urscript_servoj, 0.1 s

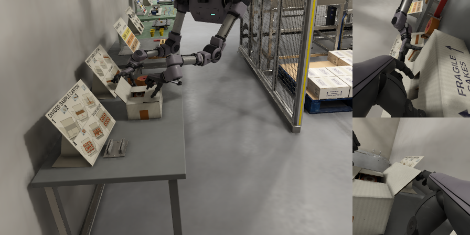R joints 6 15 91 62 -39 -29, 579 -239 95, 38 47 -79, 86 14 50, 96, tips 15 -38 107, 29 132 104, 5 133 105, -19 133 102, -45 123 84. L joints 31 -8 70 54 -82 -111, 609 15 132, 46 -42 -78, 31 90 -30, 46, tips 15 -5 124, 24 -88 125, 5 -44 74, -11 -40 66, -27 -37 59. Torso joints 518. Base. Camera 1638 1346 814, -60 -66 -46, -71 70 -7
servoj([0.1019, 0.2538, 1.5810, 1.0763, -0.6756, -0.5043]) # right
rq_move(0) # right
set_thumb([0.015, -0.038, 0.107]) # right
set_index([0.029, 0.132, 0.104]) # right
set_middle([0.005, 0.133, 0.105]) # right
set_ring([-0.019, 0.133, 0.102]) # right
set_little([-0.045, 0.123, 0.084]) # right
servoj([0.5419, -0.1348, 1.2216, 0.9469, -1.4361, -1.9370]) # left
rq_move(132) # left
set_thumb([0.015, -0.005, 0.124]) # left
set_index([0.024, -0.088, 0.125]) # left
set_middle([0.005, -0.044, 0.074]) # left
set_ring([-0.011, -0.040, 0.066]) # left
set_little([-0.027, -0.037, 0.059]) # left
set_torso([0.518])
set_base([0.000, 0.000, 0.0000])

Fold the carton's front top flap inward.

servoj([0.0287, 0.2006, 1.7576, 0.8776, -0.7512, -0.3535]) # right
set_index([0.029, 0.131, 0.105]) # right
set_ring([-0.019, 0.133, 0.101]) # right
set_little([-0.045, 0.125, 0.081]) # right
servoj([0.5374, -0.1305, 1.2118, 0.9615, -1.4323, -1.9404]) # left
rq_move(138) # left
set_thumb([0.020, -0.007, 0.124]) # left
set_middle([0.005, -0.043, 0.073]) # left
set_ring([-0.011, -0.040, 0.065]) # left
set_base([0.000, 0.000, -0.0003])
